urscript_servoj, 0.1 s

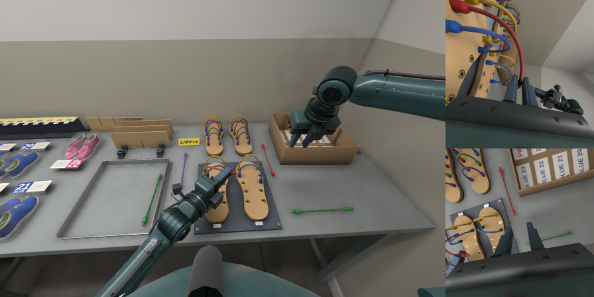R joints 105 56 -105 105 84 -75 -125, 509 -269 201, 28 -2 -96, -8 -100 -1, 30. L joints 5 14 -40 111 6 -17 -86, 465 -44 131, 75 -66 -3, -3 -9 100, 11. Torso joints 444. Base. Camera 113 -6 539, 75 -5 -66, -7 -100 0
servoj([1.8299, 0.9724, -1.8319, 1.8324, 1.4732, -1.3151, -2.1850]) # right
rq_move(186) # right
servoj([0.0937, 0.2521, -0.6977, 1.9371, 0.1048, -0.3048, -1.5062]) # left
rq_move(230) # left
set_torso([0.444])
set_base([0.000, 0.000, 0.0000])

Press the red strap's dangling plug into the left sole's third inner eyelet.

servoj([1.8286, 0.9725, -1.8324, 1.8325, 1.4720, -1.3136, -2.1847]) # right
servoj([0.1441, 0.2949, -0.7761, 1.9773, -0.0230, -0.4742, -1.6330]) # left
rq_move(254) # left
